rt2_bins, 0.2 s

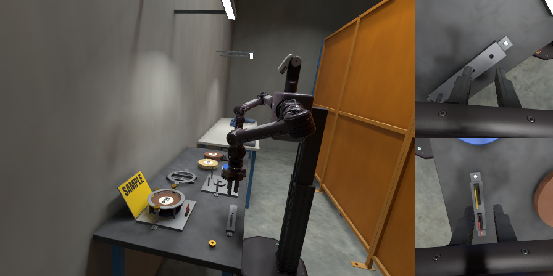R 337 -301 156, 0 0 -100, 100 0 0, 25. L 309 371 113, 0 0 -100, -71 -71 0, 30. Base. Camera 281 1320 624, 18 -95 -25, -98 -20 7

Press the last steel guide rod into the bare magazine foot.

0 128 128 128 128 128 128 197 124 166 128 128 128 128 186 128 128 128
